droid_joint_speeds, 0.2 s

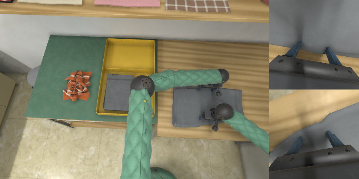R joints 60 33 -74 111 -114 97 58, 679 -44 20, 0 0 -100, -25 97 0, 83. L joints 88 21 -105 79 90 -73 -107, 882 7 25, 1 -1 -100, -25 97 -1, 82. Torso joints 640. Base. Camera 333 332 1046, 34 13 -93, 35 -94 -1

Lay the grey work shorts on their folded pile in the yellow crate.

[-0.02, 0.00, -0.01, -0.01, -0.01, -0.02, 0.00, 0.24, 0.00, 0.00, 0.00, 0.00, 0.00, 0.00, 0.00, 0.25, 0.000, 0.000, 0.000, 0.00]
